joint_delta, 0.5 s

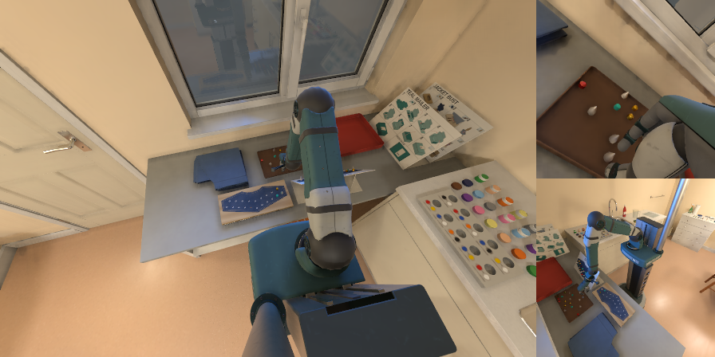R joints 5 58 115 -30 0, 559 -29 74, 0 0 -100, 100 -9 0, 9, tips 15 30 124, 15 64 126, 7 44 74. Torso joints 778. Base. Camera 6 160 934, 50 -9 -86, -19 -98 0

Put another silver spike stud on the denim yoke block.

R512549425522498501t500499501i500500500m500500500 B500500500
